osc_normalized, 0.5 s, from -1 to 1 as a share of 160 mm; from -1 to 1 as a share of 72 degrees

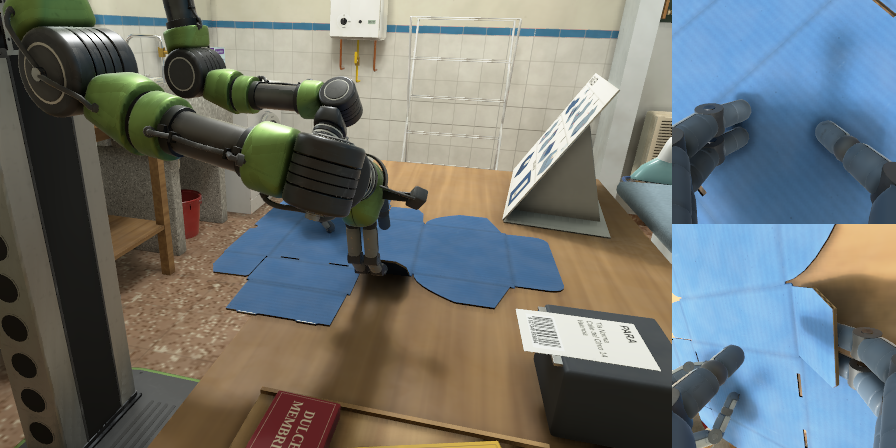R 617 -134 920, 14 54 -83, -2 -84 -54, 60, tips 0 -39 146, 12 39 147, -12 38 147. L 527 35 883, 43 -35 -83, -73 -68 -10, 49, tips 0 33 145, 12 -33 147, -12 -34 147. Base. Camera 715 -779 1206, -23 90 -37, 97 25 3

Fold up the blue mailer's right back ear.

[0.012, 0.316, 0.057, -0.133, 0.011, -0.012, 0.05, 0.000, 0.000, 0.000, 0.000, 0.000, 0.000, 0.000, -0.001, -0.006, 0.003, -0.001, -0.002, 0.000, 0.000, 0.000, 0.19, 0.000, 0.008, -0.002, 0.000, 0.000, 0.000, 0.000, 0.000, 0.000, 0.000, 0.000, 0.000]
